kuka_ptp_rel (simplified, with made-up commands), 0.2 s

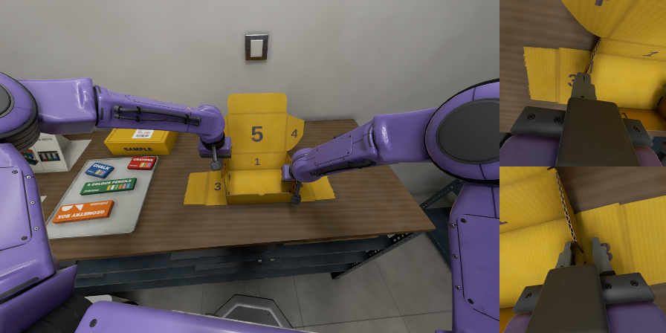R joints 135 -4 20 104 -73 -18 86, 566 -92 20, 47 6 -88, 12 -99 0, 32. L joints 134 26 36 101 -44 -62 73, 544 164 91, 18 1 -98, 10 -100 1, 0. Torso joints 718. Base. Head 7 49. Camera 126 10 580, 65 8 -76, 12 -99 0

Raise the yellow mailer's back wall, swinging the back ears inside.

R: PTP_REL {A1 0.40, A2 -2.18, A3 -1.30, A4 0.31, A5 -3.30, A6 3.14, A7 1.84}
L: PTP_REL {A1 -0.02, A2 0.05, A3 -0.01, A4 -0.02, A5 0.00, A6 -0.01, A7 -0.06}
L: GRIP(5.0)
